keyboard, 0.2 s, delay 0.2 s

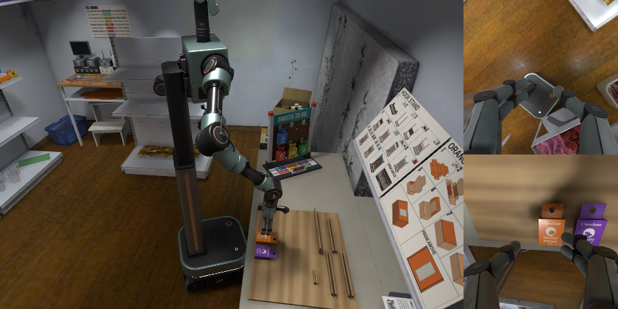R 120 988 937, -8 99 13, -10 12 -99, 64, tips 0 -41 146, 12 40 146, -12 40 147. L -202 907 1708, -36 93 6, 68 22 70, 39, tips 0 29 146, 12 -28 146, -12 -28 147. Base. Camera 1878, -2 55 84, 100 3 0

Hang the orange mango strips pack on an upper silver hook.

R> s1
